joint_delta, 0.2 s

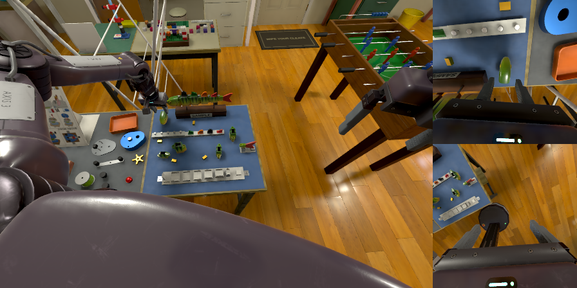R joints -17 138 44 121 -75 47 154, 387 -218 1229, 0 0 -100, 0 -100 0, 110. L joints 91 53 -124 69 -48 5 123, 573 445 878, 20 5 -98, -21 98 0, 46. Torso joints 804. Base. Head 18 59. Camera 121 22 1499, 49 16 -86, 30 -95 0

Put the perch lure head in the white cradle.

L503503501506498497501500 B500500500
